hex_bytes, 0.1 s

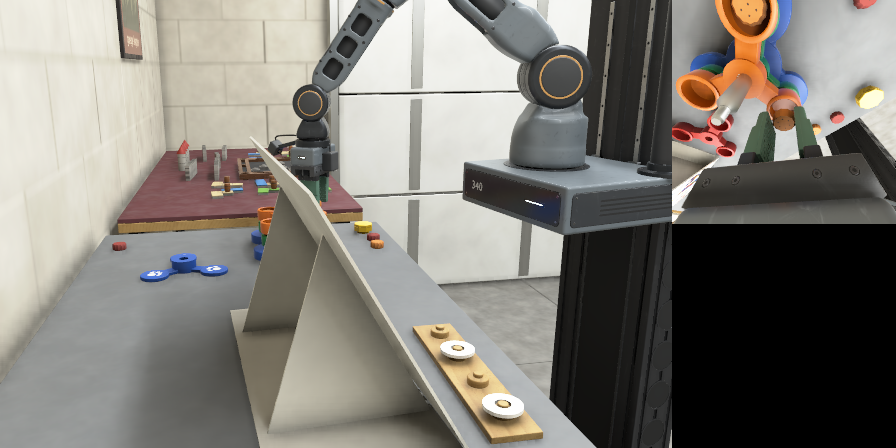R -45 255 1208, 1 100 0, 43 0 90, 27. Base. Camera 360, 0 25 97, 100 1 0

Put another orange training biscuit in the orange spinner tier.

800800800800800800BC7800800800
